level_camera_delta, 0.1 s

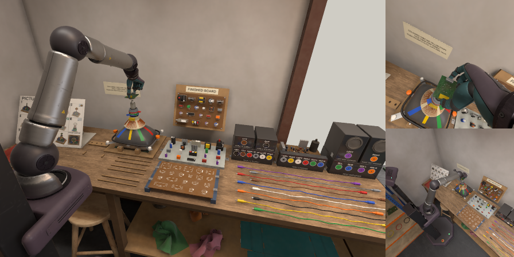R -333 368 1109, -23 97 7, 19 -3 98, 38, tips 15 11 124, 16 82 125, 6 45 63, -10 43 56, -22 42 51. Base. Camera 708, 1 46 89, 100 -3 0

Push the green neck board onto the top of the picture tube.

R500515500500500500485t503536492i503464491m500500500r500500500l500500500 B500500500
